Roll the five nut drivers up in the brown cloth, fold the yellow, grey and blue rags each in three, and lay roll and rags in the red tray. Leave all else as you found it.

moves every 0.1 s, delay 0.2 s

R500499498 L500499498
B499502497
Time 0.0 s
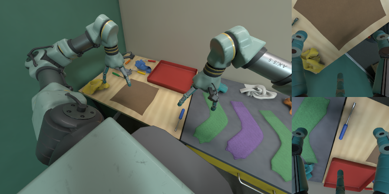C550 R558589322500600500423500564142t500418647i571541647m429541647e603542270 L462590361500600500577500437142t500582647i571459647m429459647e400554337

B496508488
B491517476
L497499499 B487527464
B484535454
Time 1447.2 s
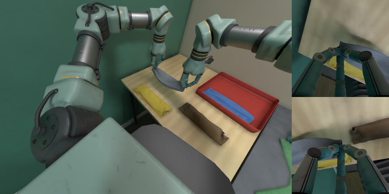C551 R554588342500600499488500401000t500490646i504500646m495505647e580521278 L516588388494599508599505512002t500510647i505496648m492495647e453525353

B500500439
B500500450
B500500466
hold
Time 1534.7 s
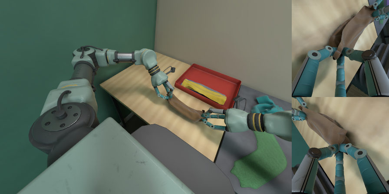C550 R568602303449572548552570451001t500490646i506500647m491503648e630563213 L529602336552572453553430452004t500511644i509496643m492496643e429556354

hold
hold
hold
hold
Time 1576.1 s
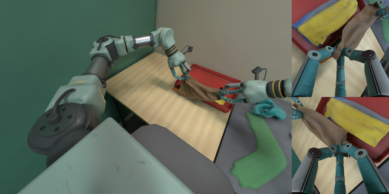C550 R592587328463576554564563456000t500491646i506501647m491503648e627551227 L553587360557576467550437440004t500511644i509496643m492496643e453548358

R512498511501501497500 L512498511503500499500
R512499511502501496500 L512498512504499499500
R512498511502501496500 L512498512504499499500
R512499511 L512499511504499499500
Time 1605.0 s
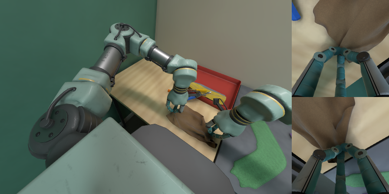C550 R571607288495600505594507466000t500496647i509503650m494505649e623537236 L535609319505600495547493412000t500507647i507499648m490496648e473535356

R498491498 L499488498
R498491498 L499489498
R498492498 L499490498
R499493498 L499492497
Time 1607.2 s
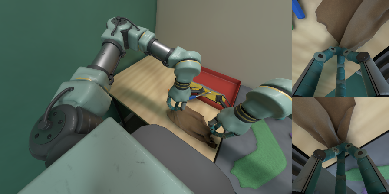C550 R571602288495600505594507466000t500497647i509502650m495505649e623533235 L535602318505600495547493412000t500507647i507499648m490496648e472530356

hold
hold
hold
hold
hold
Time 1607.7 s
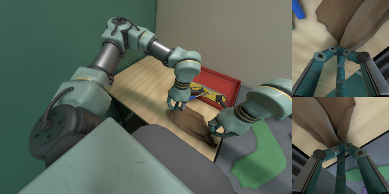C550 R571602288495600505594507466000t500497646i509502650m495505649e623533235 L535602318505600495547493412000t500507647i507499648m490496648e472530356

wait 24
R499496498 L500496498
R499494498 L500494498
R499491497 L499490498
R500489497 L499488497e500490498
R500486497 L499486497
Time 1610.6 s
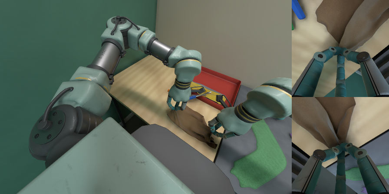C550 R571601287495600505594507466000t500497646i509502650m495505649e623533235 L535601318505600495547493412000t500507647i507499648m490496648e472530356

R499484497 L499484497
R499483497 L499483497
R499483496 L499483497
R500483497 L499483497
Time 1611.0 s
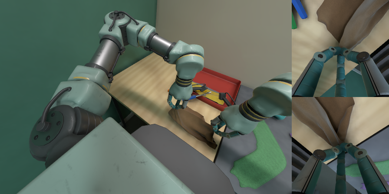C550 R571596287495600505594507466000t500497646i509502650m495505649e622530234 L534596317505600495547493412000t500507647i507499648m490496648e472526355

R500483497 L499483497
R500483498 L500482498
R501483498500500501500 L500482499
R501482498500501501500 L501481500499499499500
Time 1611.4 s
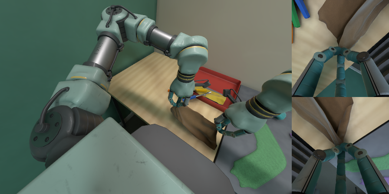C550 R571590286495600505594507466000t500497646i509502650m495505649e622527233 L534591316505600495547493412000t500507647i507499648m490496648e471523354

R502481499501501502500 L502480500
R503478501502501502500 L503478501499499498500
R505477501502501502500 L503477501498498498500
R506476501502502502500 L504476503498498498500
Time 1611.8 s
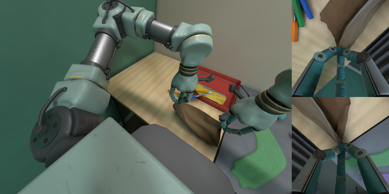C550 R571584286493600505593509465000t500497646i509502650m495505649e622523231 L535584317506600494547492412000t500507647i507499648m490496649e470519353

R505475502 L504475503498498498500
R505475502502502502500 L504475503498498498500
R505475502502501503500 L504475503498498498500
R506475502502502503500 L504476503498498498500
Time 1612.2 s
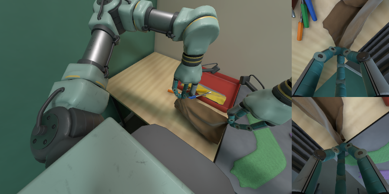C550 R573576287491599508592511464000t500497646i509502650m495506649e622520227 L537576318509599492549489414000t500507647i507499648m490496649e468516352

R505476502501501503500 L504476503498498498500
R505476502502502502500 L504475503498498497500
R505476502502501502500 L504475503498498497500
R506475502502502502500 L504475503498498498500
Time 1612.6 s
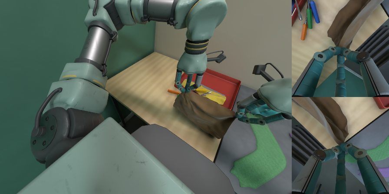C550 R575567288487599510591516462000t500497646i509502650m495506649e622517224 L538567319512599490551485415000t500507647i507499648m490496649e467513351

R506475502502501502500 L504476503498497498500
R505476502501502503500 L504477503498498498500
R505478502501501502500 L503478503498498498500
R504480502501501502500 L503480502498498498500
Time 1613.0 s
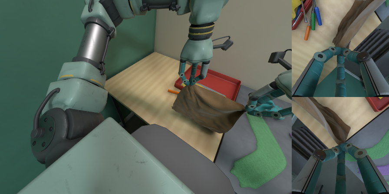C550 R578559289485598513590519461000t500497646i509502650m495506649e622513222 L540559320515598487553481417000t500507647i507499648m491496649e465510350

R503482501502501501500 L503482502
R502485501502501501500 L502485501499499499500
R502487500501501501500 L502487501499499499500
R502490500 L501490500
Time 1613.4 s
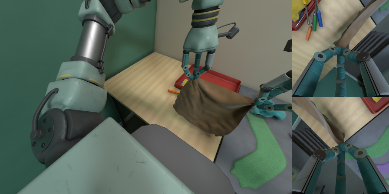C550 R579552290483597515589522460000t500497646i509502650m495506649e621511220 L542552322517597485554478419000t500507647i507499648m491495649e465507349

R501492500 L501492500
L500495500
hold
hold
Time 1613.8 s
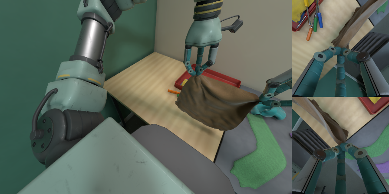C550 R580549290482597515589523460000t500497646i509502650m495506649e620509220 L542549322518597485555477420000t500507647i507499648m491495649e465506348

R499499499501500501500
hold
hold
hold
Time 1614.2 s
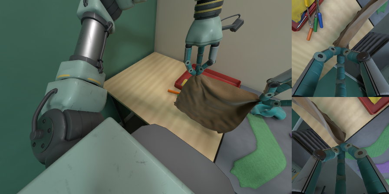C550 R580549290481597516588524460000t500497646i509502650m495506649e620509220 L542549322518597485555477420000t500507647i507499648m491495649e465506348

hold
hold
hold
L499499499
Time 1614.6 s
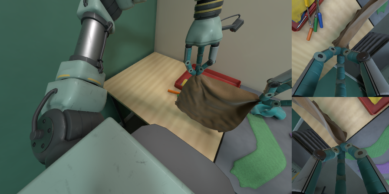C550 R580549290481597516588524460000t500497646i509502650m495506649e620509220 L542549322518597485555477420000t500507647i507499648m491495649e465506348

hold
hold
hold
hold
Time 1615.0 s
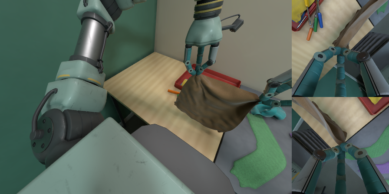C550 R580549290481597516588524460000t500497646i509502650m495506649e621509220 L542549322518597485555477420000t500507647i507499648m491495649e465506348

hold
hold
hold
hold
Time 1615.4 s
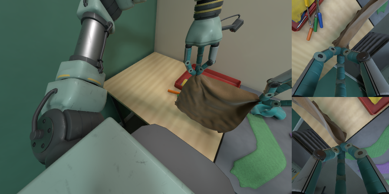C550 R580549290481597516588524460000t500497646i509502650m495506649e621509220 L542549322518597485555477420000t500507647i507499648m491495649e465506348

hold
hold
hold
hold
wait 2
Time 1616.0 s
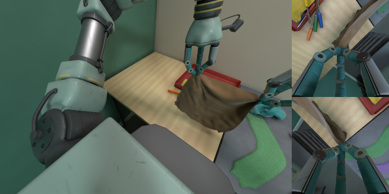C550 R580549290481597516588524460000t500497646i509502650m495506649e621509220 L542549322518597485555477420000t500507647i507499648m491495649e465506348

hold
R501499501 L501500501
R503499503 L503501503
R505500505 L505503505
R507501507 L507504507
R509502508 L510505509
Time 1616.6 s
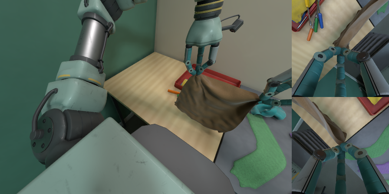C550 R581549291481597516588524460000t500497646i509502650m495506649e620509220 L543549323518597485555477420000t500507647i507499648m491495649e465506348

R511502510 L512506511
R512502511 L512507511
R513502512 L512507512
R512502512500500499500 L513507513
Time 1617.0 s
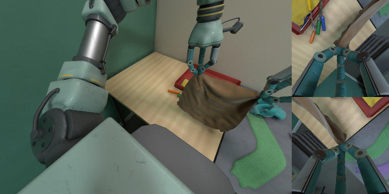C550 R584550294481597516588524460000t500497646i509502650m495506649e620510221 L547551327518597485555477420000t500507647i507499648m491495649e468507348

R512502512 L513507513500500499500
R512502512 L513508513
R512503512 L512508512
R510505510 L511509510
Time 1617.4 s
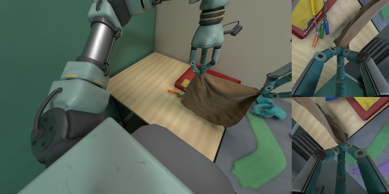C550 R589551299481597515588523460000t500497646i509502650m495506649e620510224 L552554331518597484555477420000t500507647i507499648m491495649e472509349

R508508508 L509511508
R505510504 L505513505
R502512502 L502514502
R499513499 L499514499
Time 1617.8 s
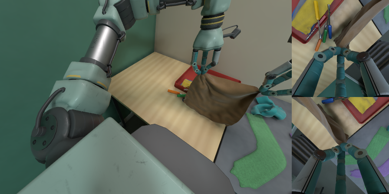C550 R593553303481597515588523460000t500497646i509502650m495506649e619512226 L556559335518597484555477420000t500507647i507499648m491495649e475511349

R497514496500501500500 L498514497500499500500
R495514494 L496514495
R494514493499501501500 L495513493499499501500
R492514491498501501500 L492514491499499502500
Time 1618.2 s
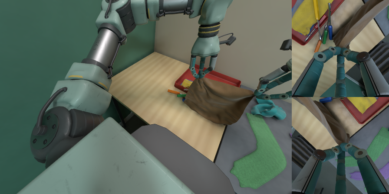C550 R593559303481597515588523459000t500497646i509502650m495506649e620515227 L556564335518597484555477420000t500507647i507499648m491495649e475515350

R490515488498502502500 L491514489498498502500
R489515487498502502500 L490514488498498502500
R489516486498502502500 L489514487498498502500
R488516486497502501500 L489514487498498502500
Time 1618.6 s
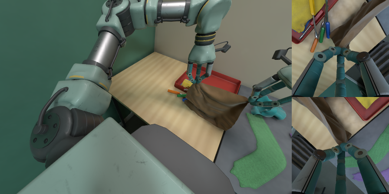C550 R590564299480597514587524457000t500497646i509502650m495506649e622518225 L554570332517597483557476421000t500507647i507499648m491495649e474518352

R488516486497502501500 L489515487498498502500
R488515486497502501500 L489514487498498502500
R488515486497502502500 L489515487498498503500
R488515486497502502500 L489514487498498503500
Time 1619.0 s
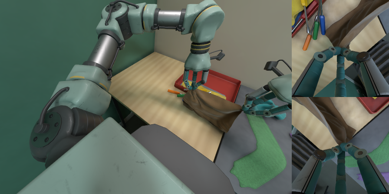C550 R586570295479597511586524454000t500497646i509502650m495506649e624522223 L550575328515597481560476423000t500507647i507499648m491495649e472521353

R488515486497502502500 L489514487498498503500
R488516486497502502500 L489514487498498503500
R488517485497502501500 L489515487498499503500
R487518485496501501500 L489515486498499503500
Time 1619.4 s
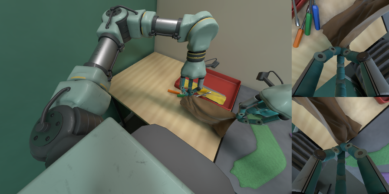C550 R582576290477597508584524451000t500497646i509502650m495506649e626525222 L546581323512597479562476426000t500507647i507499648m491495649e471524354

R487518485495501502500 L488516486498499504500e501506501
R487517485495501502500 L488516486498499504500
R487517484495501502500e502509500 L488515486499499504500
R487517484496501502500 L489515486499499504500
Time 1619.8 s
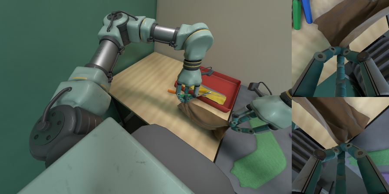C550 R578583285475597504583523449000t500497646i509502650m495506649e627529222 L542587319508597477565477427000t500507647i507499648m491495649e471527355

R487517485496501502500 L489515486498498504500
R487518485496501502500 L489516486498498504500
R487518485496501501500 L488516486498499504500
R487518485495502501500 L488515487498499504500
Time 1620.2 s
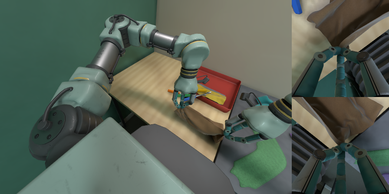C550 R573590279473596499581522446000t500497646i509502650m495506649e628533221 L538593314503597475567479429000t500507647i507499648m491495649e471529356

R487517484495501501500 L488515486498499504500
R487517485495501502500 L489515486498499504500
R487517485496501502500 L489515486499499503500
R488516486497501502500 L490514487499499503500
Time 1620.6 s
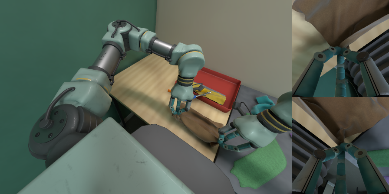C550 R569596274472596494580520444000t500497646i509502650m495506649e628537222 L534599309499596473569481430000t500507647i507499648m491495649e472533356

R489515486497501501500 L490513488499499502500
R490513487 L490511488499499502500
R490513488 L490511489
R490511489499500500500 L491510489
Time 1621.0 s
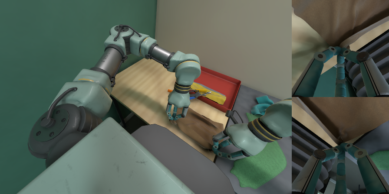C550 R565603269470595490579519442000t500497646i509502650m495506649e628542222 L530604305496596471570483431000t500507647i507499648m491495649e473537357

R490511489 L491510489
R490511488 L491509489
R491511489 L491509490
R492510490 L492508491
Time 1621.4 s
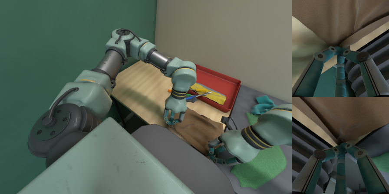C550 R561607265469595489579519442000t500497646i509502650m495506649e629545222 L527608301495596471571483432000t500507647i507499648m491495649e473540357

R493508491 L493507491
R494506493 L494505493
R495504495 L496503495
L497501497
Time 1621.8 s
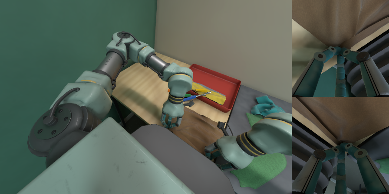C550 R559611262470595489579519442000t500497646i509502650m495506649e629548222 L525611298495596471571483432000t500507647i507499648m491495649e473542357

hold
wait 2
R498499499501500500500 L498497499501500500500
R498498499502501499500 L497496498502500499500
R497497499503501498500 L495494497503500498500
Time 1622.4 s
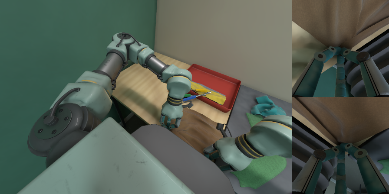C550 R558612261470595489579519442000t500497646i509502650m495506649e629549222 L524612297495596471571483432000t500507647i507499648m491495649e473543357

R497495499503500498500 L494493496504500498500
R496495500503500498500 L494493496504500498500
R497495500503500497500 L494493496504500498500
R497495500 L495494496503500498500
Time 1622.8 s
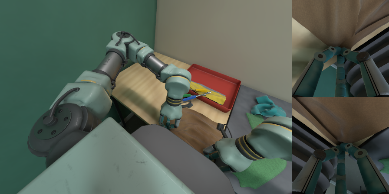C550 R557611261471595492579519442000t500497646i509502650m495506649e629549222 L522611297497597474571484431000t500507647i507499648m491495649e472542357

R498496499502500498500 L496495497503500498500
L498497498
R499498500
hold
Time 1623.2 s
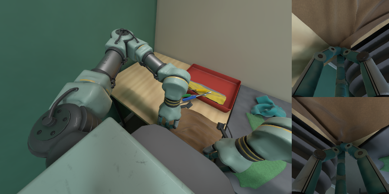C550 R557610261474596494579518442000t500497646i509502650m495506649e628547224 L521609296499598478570485430000t500507647i507499648m491495649e473540357

hold
hold
Rt500513493 Lt500486492i480509487m522512486
Rt500505496i484494489m513490490 Lt500493495i487505491m515508490
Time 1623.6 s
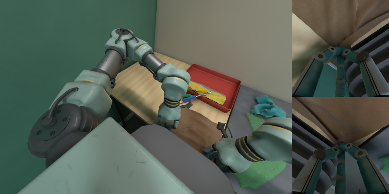C550 R556609261474596495580518442000t500497646i509502650m495506649e628547224 L521609296500598479570485430000t500507647i507499648m491495649e473539357

Rt500491499i499502495m497499495 Lt500506498i502496496m500500495
Rt500485500i510508497m487505497 Lt500515500i512491499m491494498
Rt500480501i511510498m485507498 Lt500516501i514490500m489493499
Rt500483501i512510499m486507500 Lt500513501m489493501
Rt500493501i506504501m493504501 Lt500504500i506496501m495496501
Rm498501501 Lm498499500
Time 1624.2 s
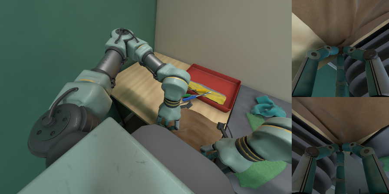C550 R556609261474596495580518442017t500484646i515508646m486508646e628547224 L521609296500598479570485430019t500519647i514492646m485492646e473539357

Ri500499501
Rt500501500
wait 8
R500496499 L499495500
R501493499 L499492500
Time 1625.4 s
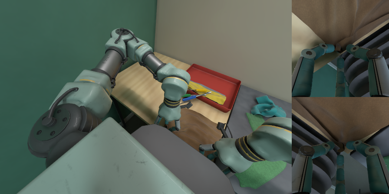C550 R556609261474596495580519442030t500477647i520511647m480512647e628547224 L521609296500598479570485430031t500523647i520488647m480489646e473539357

R501490499 L499489501
R501489499 L499489501
R501488500 L500489502
R502489500500501499500 L500489502500499500500
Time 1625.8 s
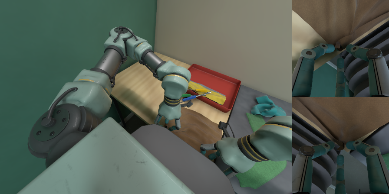C550 R557607261474596495580519442030t500477647i520511647m480512647e628546223 L521606296500598479570485430031t500523647i520488647m480489646e472538357

R503489501 L500489503501499500500
R504489501501501498500 L500490504501498500500
R508489502501502498500 L500490507502497499500
R511489503502503496500 L500489510502496499500
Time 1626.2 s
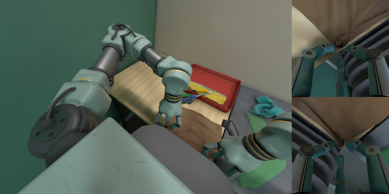C550 R558604262475597495579518442030t500477647i520511647m480512647e629543223 L521603297500598480571486431031t500523647i520488647m480489646e471536357

R513490504502504495500 L500489512503495499500
R513490504502504495500 L501490512504494499500
R514490504502504495500 L501491513504494499500
R514490504502504495500 L501492513504494499500
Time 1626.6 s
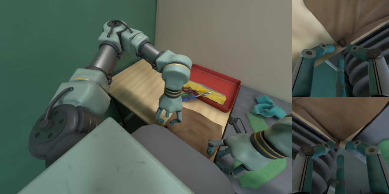C550 R562600263479598499578515439030t500477647i520511647m480512647e629540221 L521599301502598482574487434031t500523647i520488647m480489646e468533357

R514491504502504494500 L501492513504494500500
R514491504502504495500 L501492513504494500500
R512492504502504495500 L501492512503495499500
R510493503501503496500 L501493510503496499500
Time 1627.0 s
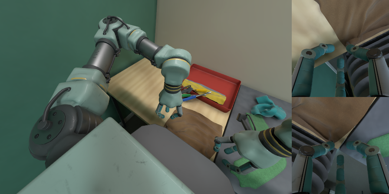C550 R568597265486599502576512436030t500477647i520511647m480512647e629536218 L522597306504599487579489440031t500523647i520488647m480489646e465530357

R506495502
hold
hold
L499499499
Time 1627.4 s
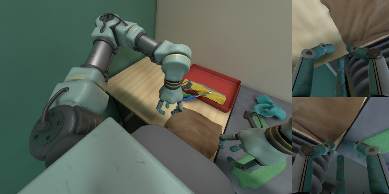C550 R571595266490599503574510433030t500477647i520511647m480512647e629533217 L523595310505599491582490443031t500523647i520488647m480489646e463528356

hold
Rt500498500i501501500m498501500 L499499500t500502500i501499500m499499500
R499498504501501500500 L499498502501497500500
R500498510501503500500m499501500 L498498505501493499500
R502496519502505500500 L497497510502488499500
R504495525502507500500 L497497515503484498500
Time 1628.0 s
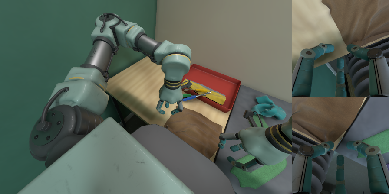C550 R572595267490599504573510433033t500475647i521512647m478512647e629533217 L522595310505599491583491444033t500525647i521488647m479488646e463528356

R504494530503508500500 L496496518504482498500
R504495532503508500500 L496496519504480498500
R504494532504508500500 L496496518504480498500
R505494532503509500500 L496496518504479498500
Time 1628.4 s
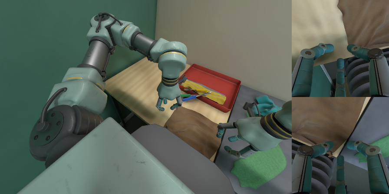C550 R573594276490599507567512427034t500475647i521512647m478513647e628533221 L522594316509600496592490461034t500525647i521488647m479488647e459528356

R505494532503509500500 L497496518504480498500
R505494533503509500500 L496496519504480498500e489497499
R505494533504508499500 L497496519504480498500e491497499
R505494532504508499500 L497496519504479498500e492497499
